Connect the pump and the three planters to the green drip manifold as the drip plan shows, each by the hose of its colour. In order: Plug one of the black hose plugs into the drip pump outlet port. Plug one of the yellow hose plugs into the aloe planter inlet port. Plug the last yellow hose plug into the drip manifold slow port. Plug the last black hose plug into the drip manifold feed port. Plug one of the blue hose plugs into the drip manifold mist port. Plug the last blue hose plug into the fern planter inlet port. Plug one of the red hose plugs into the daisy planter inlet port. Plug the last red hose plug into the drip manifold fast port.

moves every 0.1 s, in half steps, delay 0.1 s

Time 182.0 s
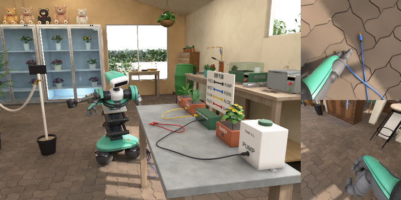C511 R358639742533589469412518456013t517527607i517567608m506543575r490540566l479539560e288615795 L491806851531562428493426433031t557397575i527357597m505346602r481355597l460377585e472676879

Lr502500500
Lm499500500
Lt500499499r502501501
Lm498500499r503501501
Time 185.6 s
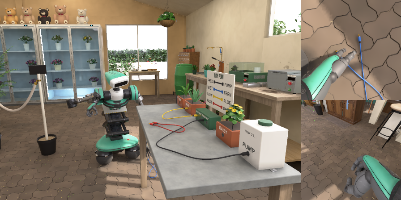C511 R358639742533589469412518456013t517527607i517567608m506543575r490540566l479539560e288615795 L491800851531562428493426433045t567410585i534354593m505346602r478353595l452378585e483671883

L500500500t502502501
L501508502500496500500t501501501
L502514504499494498500
L500516504499494498500
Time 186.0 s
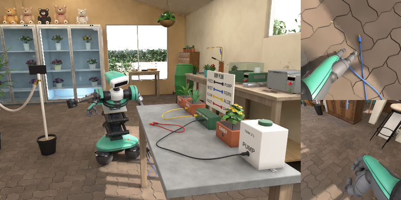C511 R358639742533589469412518456013t517527607i517567608m506543575r490540566l479539560e288615795 L491802852533562429494426433048t569412586i534354593m505344599r477354596l451378585e480672882

L501514502
L500514500
L500514500
L499512503
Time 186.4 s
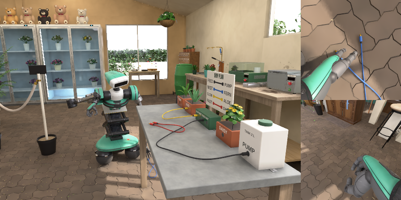C511 R358639742533589469412518456013t517527607i517567608m506543575r490540566l479539560e288615795 L491804852534562429495426433048t569412586i534354593m505344599r477354596l451378585e475675880

L498510501
L500508500
L500506500m500498497
L500504500m500499498
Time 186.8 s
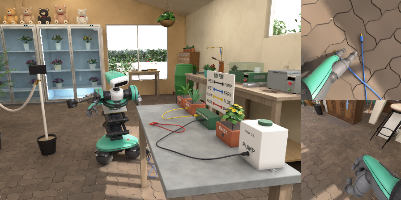C511 R358639742533589469412518456013t517527607i517567608m506543575r490540566l479539560e288615795 L491806852534562429495426433048t569412586i534354593m505344599r477354596l451378585e471676879

L500504500
hold
Lm500497497
Lm499495493
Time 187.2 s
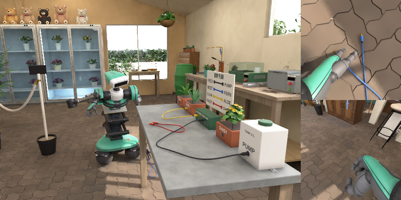C511 R357639742533589469412518456013t517527607i517567608m506543575r490540566l479539560e288615795 L491807852534562430495427432048t569412586i534354593m507345600r477354596l451378585e469676878

Lm499497495
hold
L501500502497502499500m498497496
Lm498498498
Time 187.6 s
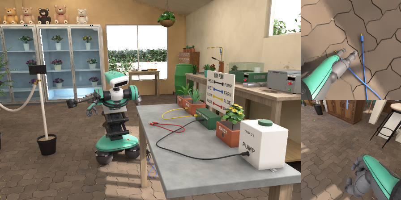C511 R357639742533589469412518456013t517527607i517567608m506543575r490540566l479539560e288615795 L491807852534563430495427432047t569412586i534354593m507345599r477354596l451378585e469676878

L501498502m498498497
Lm498496495
hold
hold
